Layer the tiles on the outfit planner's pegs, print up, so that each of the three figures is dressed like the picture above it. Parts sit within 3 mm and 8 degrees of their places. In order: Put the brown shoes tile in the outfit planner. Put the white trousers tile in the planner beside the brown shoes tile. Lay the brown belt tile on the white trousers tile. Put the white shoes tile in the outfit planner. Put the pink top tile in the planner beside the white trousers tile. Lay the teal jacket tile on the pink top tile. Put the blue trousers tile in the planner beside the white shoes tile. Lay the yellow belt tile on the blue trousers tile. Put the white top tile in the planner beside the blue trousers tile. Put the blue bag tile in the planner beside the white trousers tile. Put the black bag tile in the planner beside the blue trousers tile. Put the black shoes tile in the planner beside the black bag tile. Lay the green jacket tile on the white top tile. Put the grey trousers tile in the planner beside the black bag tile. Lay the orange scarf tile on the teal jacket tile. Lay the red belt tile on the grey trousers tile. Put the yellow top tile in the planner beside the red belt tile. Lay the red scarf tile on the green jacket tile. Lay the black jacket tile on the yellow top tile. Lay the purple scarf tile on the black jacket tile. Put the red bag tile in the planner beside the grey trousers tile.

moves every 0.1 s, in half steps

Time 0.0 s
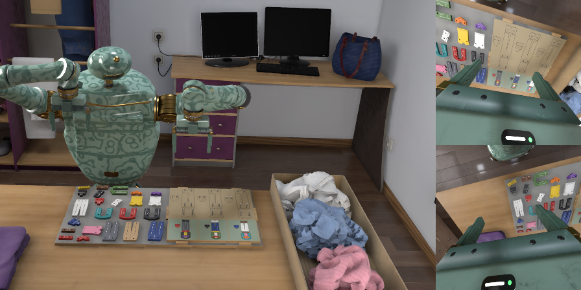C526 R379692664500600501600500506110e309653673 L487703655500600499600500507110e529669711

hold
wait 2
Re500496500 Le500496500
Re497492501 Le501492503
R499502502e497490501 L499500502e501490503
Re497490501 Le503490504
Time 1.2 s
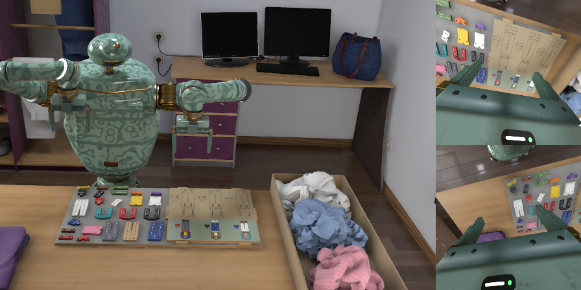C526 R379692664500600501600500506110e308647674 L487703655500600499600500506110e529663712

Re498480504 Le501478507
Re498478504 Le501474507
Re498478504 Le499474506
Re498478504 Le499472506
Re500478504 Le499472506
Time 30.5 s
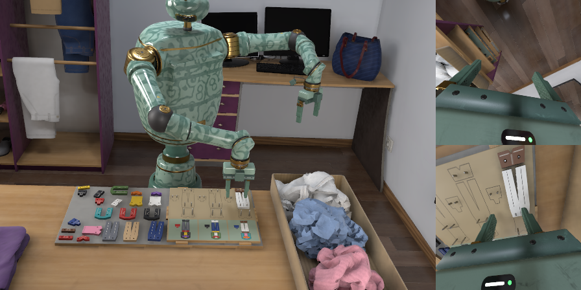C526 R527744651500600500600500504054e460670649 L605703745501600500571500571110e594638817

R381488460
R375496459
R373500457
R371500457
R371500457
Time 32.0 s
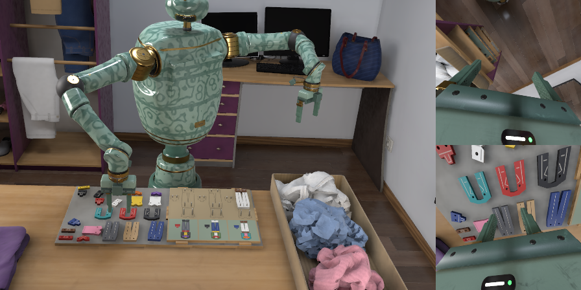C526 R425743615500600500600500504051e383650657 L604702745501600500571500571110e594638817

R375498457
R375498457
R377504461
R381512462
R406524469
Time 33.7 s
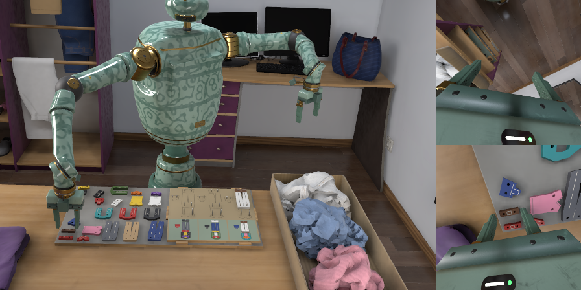C526 R388752602500600500600500504051e382651658 L604702745501600500571500571110e594638817

hold
hold
R500506498500502500500
R500512498
R500516500
R500516500
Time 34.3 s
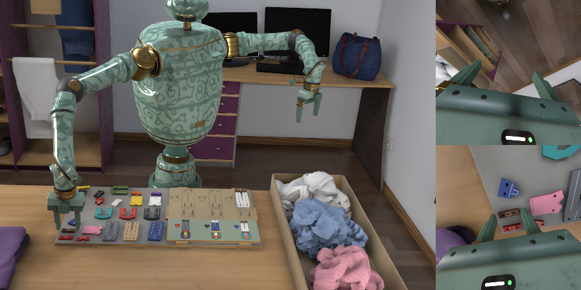C526 R388754602500600500600500503051e383653657 L604703745501600500571500571110e594638817

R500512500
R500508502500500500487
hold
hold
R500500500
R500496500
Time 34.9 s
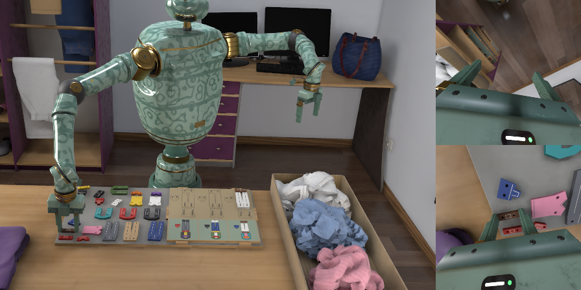C526 R389756602500600500600500503044e384654657 L604703745501600500571500571110e594638817

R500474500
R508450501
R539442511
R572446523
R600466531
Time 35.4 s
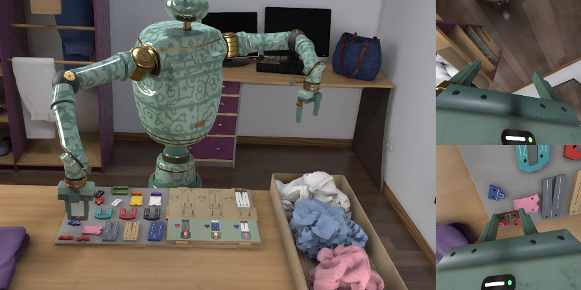C526 R399743605500600500600501503044e379647660 L604702745501600500571500571110e594638817

R619488536
R625500537
R625502537
R625500537500500498500
R625500537e544522467
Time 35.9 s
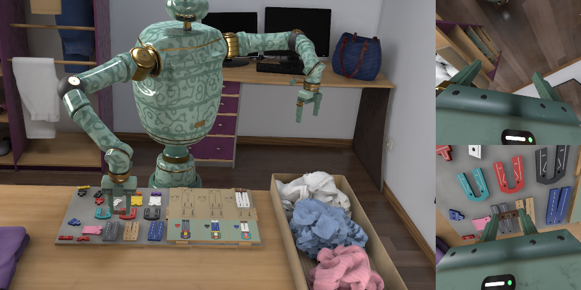C526 R429743615500600500600500504044e384651656 L604703745501600500571500571110e595638817

R625500537e554522464
R625498537
R623500539500500500500
R625498537
R625500537
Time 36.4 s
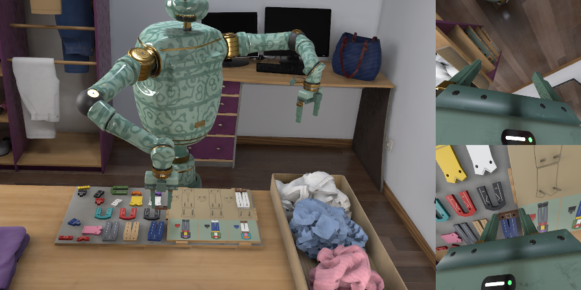C526 R467743626499600500600501504044e401658647 L604702745501600500571500571110e594638817

R623500539
R623500539
R625500537
R623500537
R623498537
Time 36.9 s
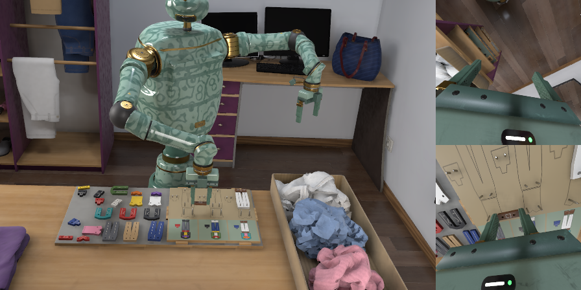C526 R497743636499600500600501504044e429665642 L605702745501600500571500571110e594638817

R623498539
R623500539
R623500537e618506530
R617502536
R586514526
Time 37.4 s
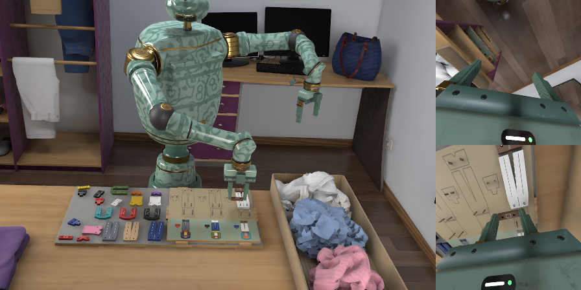C526 R530744646499600501600501504044e461668649 L605702745501600500571500571110e594638817

R549522515
R518518505
R504510500
hold
hold
R498500500
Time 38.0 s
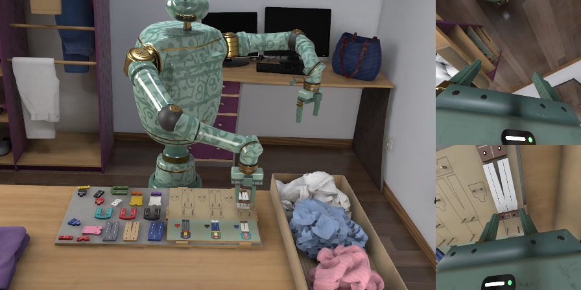C526 R537747648500600500600500504044e468671653 L605703745501600500571500571110e594638817

hold
hold
hold
R498498500
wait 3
R500500500
R500502500
R498506500
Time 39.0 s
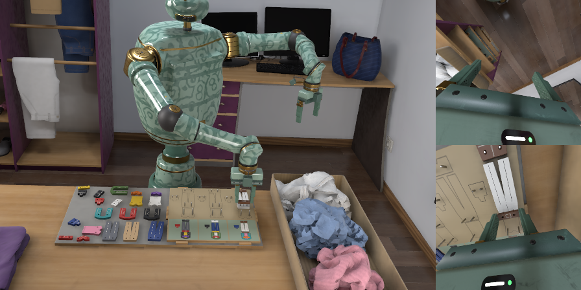C526 R537748648500600500600500504044e468671653 L605703745501600500571500571110e594638817

R498508500
R500512500
R500516500
R498512500
hold
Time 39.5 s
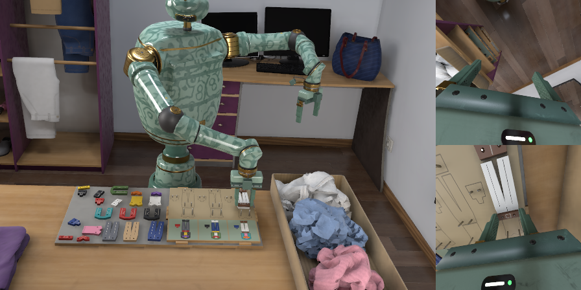C526 R537751648500600500600500504044e469673654 L605703745501600500571500571110e594638817

hold
R498500500500500500510
R498500500500500500505
hold
hold
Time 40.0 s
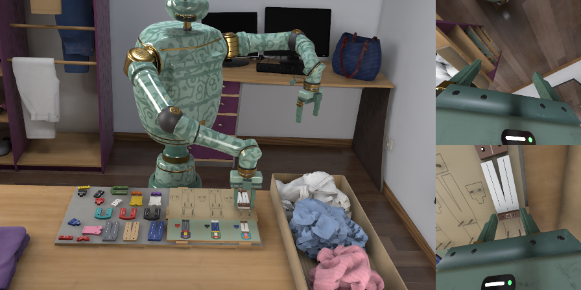C526 R537751648500600500600500504049e468673654 L605703745501600500571500571110e594638817

R498486502
R496466500
R470458500500502500500
R426468499500508500500
R388482500500512500480
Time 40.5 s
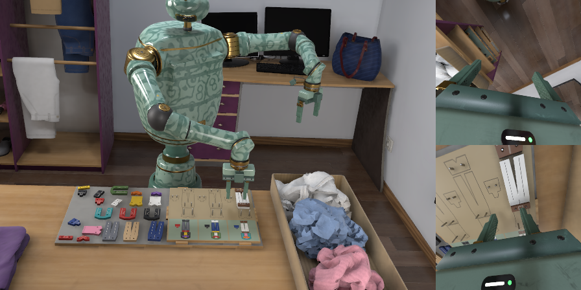C526 R526743648500600500600500500045e459669648 L605703745501600500571500571110e594638817

R370494501500514500500
R364500502502516500500
R362500502502516502500
R362500502500514502500
R362500502500514502500
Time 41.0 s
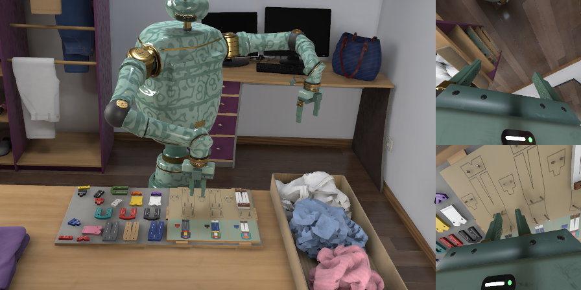C526 R494743648501600499599499488029e425664642 L605703745501600500571500571110e594638817

R362500502502516502500
R362500502502516502500
R362502502500516502500
R364500502500514502500
R364500502500514500500
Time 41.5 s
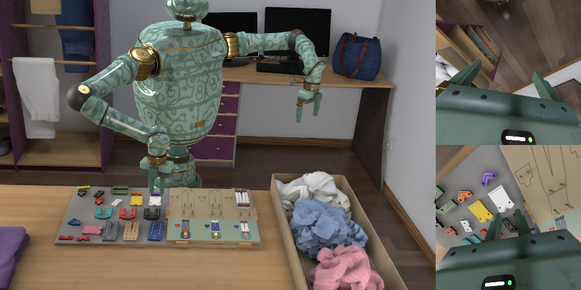C526 R453743648500600500596500473029e392655651 L604703745501600500571500571110e594638817

R364500502500516500500
R368504501502514502500
R372510501502514502500
R398524501500512500500e457474545
R442540500
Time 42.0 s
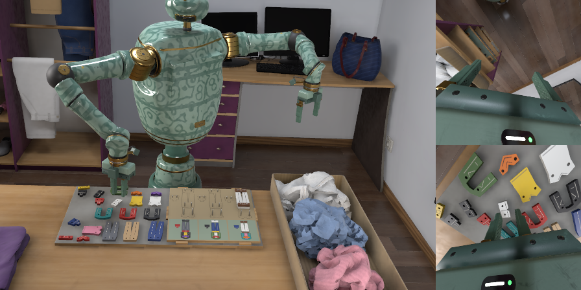C526 R422747647501600500592499461029e372643667 L604702745501600500571500571110e594638817

R478538500
R492522501500500502500
hold
hold
R500500500
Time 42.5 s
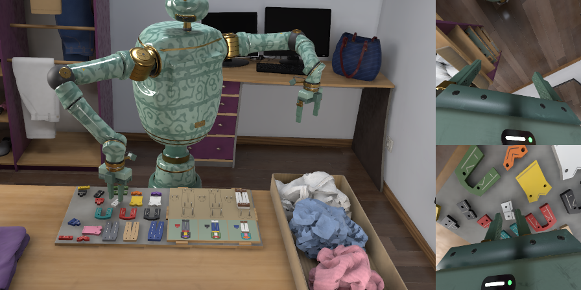C526 R420751647500600500592500461029e373644666 L604702745501600500571500571110e595638817

hold
hold
hold
R500506504
R500514506
R500518504
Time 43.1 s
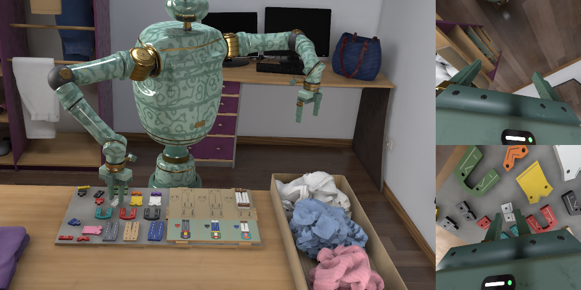C526 R420753648500600500592500461029e374645665 L604702745501600500571500571110e594638817

R500516500
R500512500500502500500
R500506500500502500488
R500502500
hold
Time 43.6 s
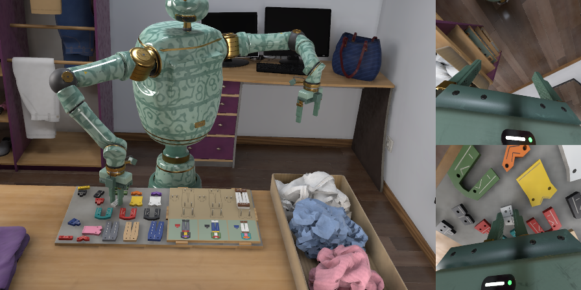C526 R420756648500600500592500460021e375646663 L604702745501600500571500571110e594638817

hold
R500496500
R502476502500498500500
R508452503500494500500
R533442510500480500500
R563444518500460500500
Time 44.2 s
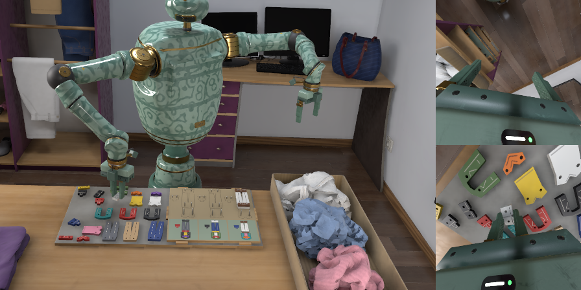C526 R422749648500600500593500464022e373644666 L604702745501600500571500571110e594638817

R594466525500440500500
R615488532500426500500
R625498535502420500500
R625500535502420500500
R625500537500420500500e604552441
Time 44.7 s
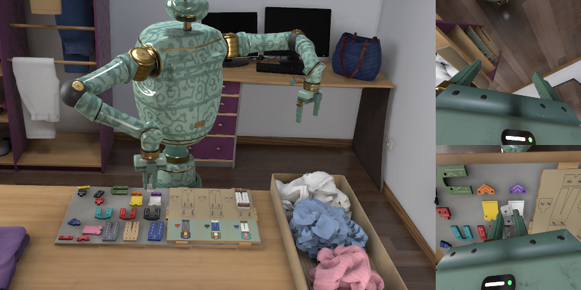C526 R450743657500600500597500525022e389655653 L604703745501600500571500571110e595638817

R625500537500420498500e615544448
R625500535500420498500
R623500535500420500500
R623498535500420500500
R623500537500422500500
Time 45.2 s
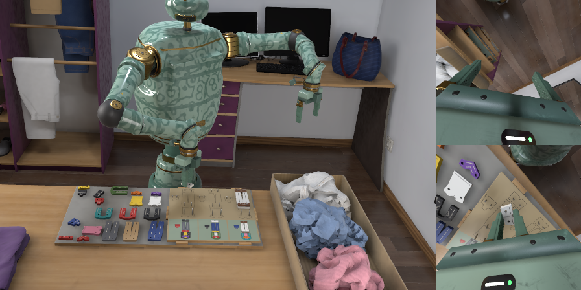C526 R487743668499600500546500589022e423666643 L605703745501600500571499571110e594638817

R617504536500424498500
R605510533500432498500
R570522521500454498500
R535532510500478498500
R510524503500492498500
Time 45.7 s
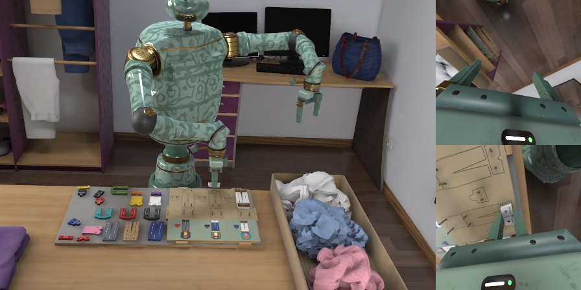C526 R509747674500600500498500600022e446672646 L605703745501600500571500571110e595638817

R502510500
hold
hold
R498500500
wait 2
R498502502
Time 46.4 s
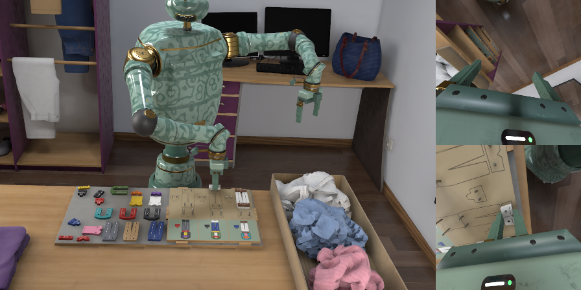C526 R510749674500600500496500600022e447673646 L605703745501600500571500571110e594638817

R498506502
R500508500
R500510500
R500514500500502500500
R500516500
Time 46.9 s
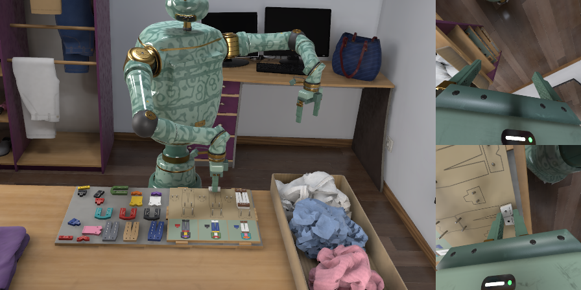C526 R510752675500600500496500600022e447675647 L605703745501600500571500571110e594638817

R498510500
R498504500
hold
hold
R498502500500500500510
R498502500500500500505
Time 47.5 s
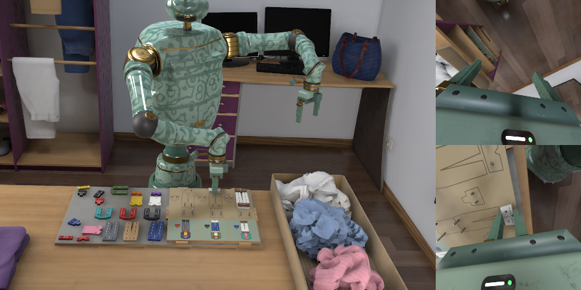C526 R510753675500600500497500600028e447675647 L605703745501600500571500571110e594638817

hold
hold
R500486500
R498462498
R477450486
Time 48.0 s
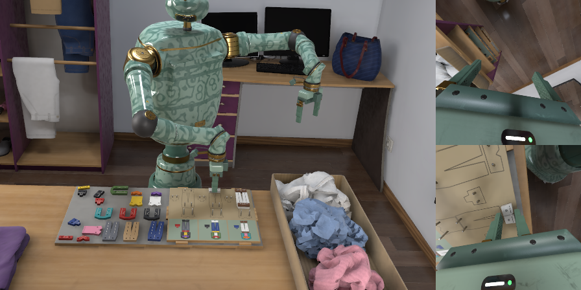C526 R509750674500600500497500600027e446673646 L605703745501600500571500571110e594638817

R445454464
R416468444500500500520
R399486433
R393496429
R391500428500502502500
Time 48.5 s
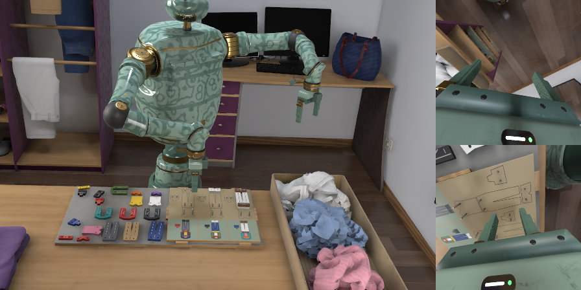C526 R488743659501600500497500600047e421665643 L604703745501600500571500571110e594638817

R391500428
R391500427
R391500427500500502500
R393500427
R393500427
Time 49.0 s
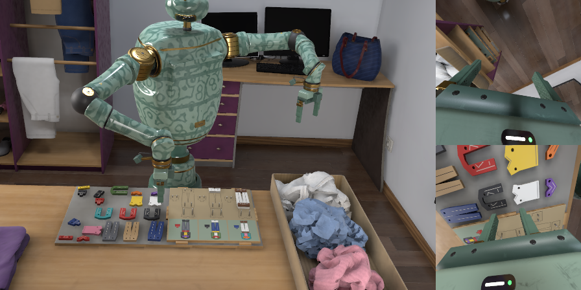C526 R459743639500600500498500600047e395656650 L604702745501600500571500571110e594638817

R393498429
R391498429500502500500
R391500427
R393500427500500502500
R393500427
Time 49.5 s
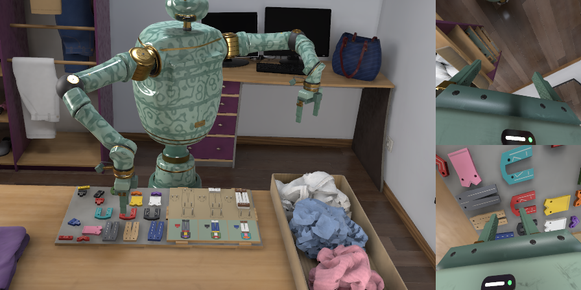C526 R432743621500600500499500600047e382649657 L604702745501600500571500571110e594638817

R395504429
R397512433500500500500
R420524447
R456540471
R483538489
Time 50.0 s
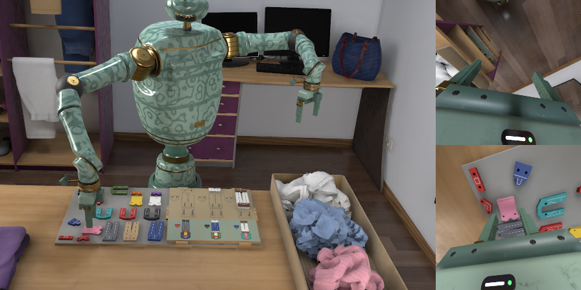C526 R407747604501600501499499600047e383651657 L604702745501600500571500571110e594638817

R498522500
R502508502
hold
hold
hold
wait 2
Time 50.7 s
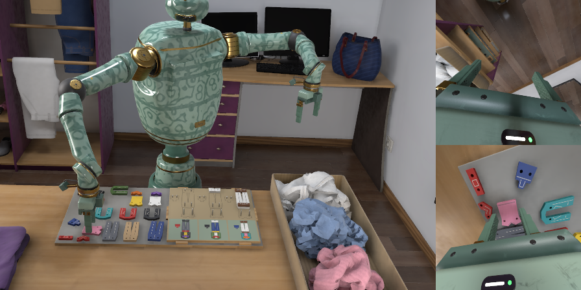C526 R407752603500600500499500600047e384652656 L604702745501600500571500571110e594638817

hold
hold
R500510502500502500500
R500518504
R500520502
R500514500
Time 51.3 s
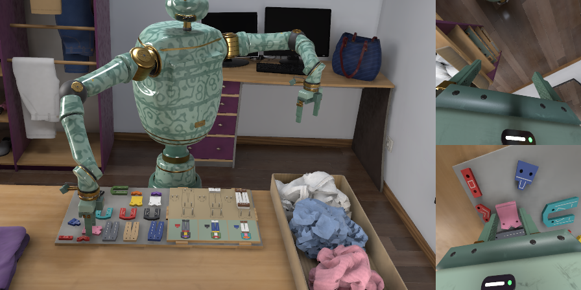C526 R407755604500600500500500600047e385654655 L604702745501600500571500571110e594638817

R500508500
R500502502500500500488
hold
hold
hold
R500494500
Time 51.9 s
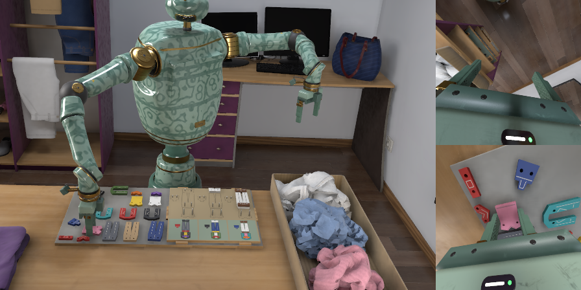C526 R407756604500600500499500600039e386654655 L604702745501600500571500571110e594638817

R500470500
R508444501500504500500
R541434511500514500500
R578440521500526500500
R608462526500536500500
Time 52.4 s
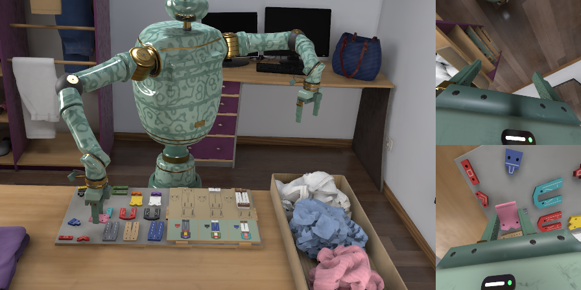C526 R415743606500600500510500600039e382649657 L604702745501600500571500571110e594638817

R627488531500542500500
R635500535500544500500e550520464
R635500537500546500500
R635498535498546500500
R633500537500546498500
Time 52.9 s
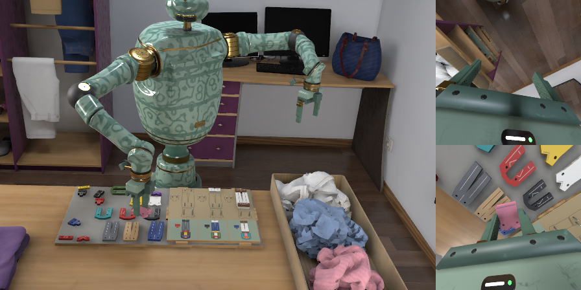C526 R451742616499600500549501587039e395654649 L604702745501600500571500571110e595638817

R633500535500546498500
R635500535500546498500
R635500535500546498500
R633498535500546498500e609512478
R633498537498546500500
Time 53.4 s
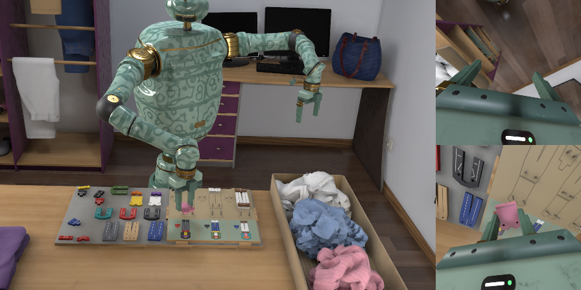C526 R487742625500600501580500559039e422660642 L605703745501600500571500571110e595638817

R633498537498546500500
R633500535500544498500
R633500535500544498500
R631500535498546498500
R625502533498544498500
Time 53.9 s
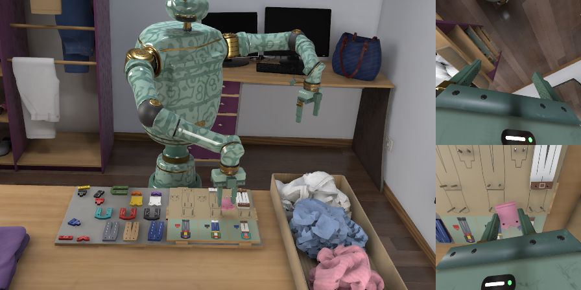C526 R523742635499600500598501521039e456664645 L605702745501600500571499571110e595638817

R592512526498532498500
R555520516500520498500
R522518504
R504510500
hold
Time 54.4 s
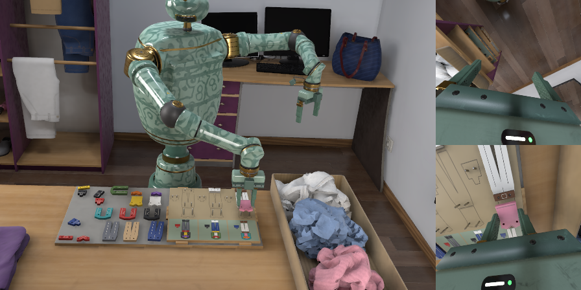C526 R537745639500600500600500504039e470667653 L605703745501600500571500571110e595638817

hold
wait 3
R498500498
hold
R498498500
hold
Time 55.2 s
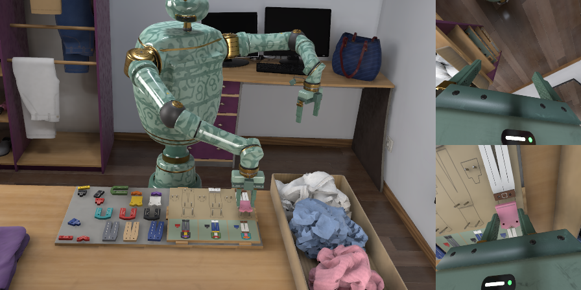C526 R537745639500600500600500504039e470667653 L605703745501600500571500571110e595638817

hold
R500502500494502498500
R502504502490502499500
R500504502492500499500
R500506500496500500500
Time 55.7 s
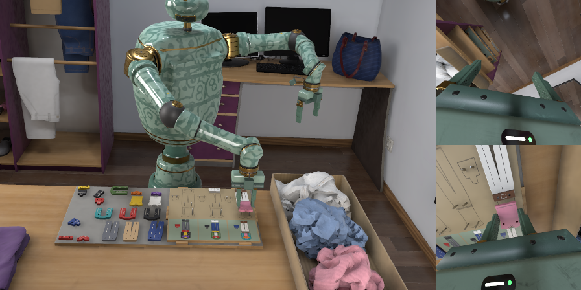C526 R537746639501600495600499504039e469667652 L605703745501600500571500571110e595638817

R500520500
R500532502
R498528500
R498518500
R500508502
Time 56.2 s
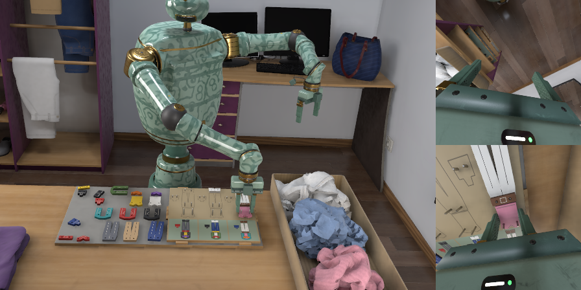C526 R537752639500600495600500503039e471670655 L605703745501600500571500571110e595638817

hold
hold
R498500500500500500510
R498500500500500500505
hold
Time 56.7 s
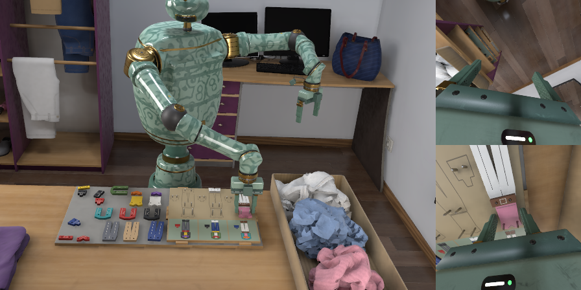C526 R537753639501600495600499503049e471671655 L605703745501600500571500571110e595638817

hold
R500496500
R498476500
R488454499
R452452495e443460458
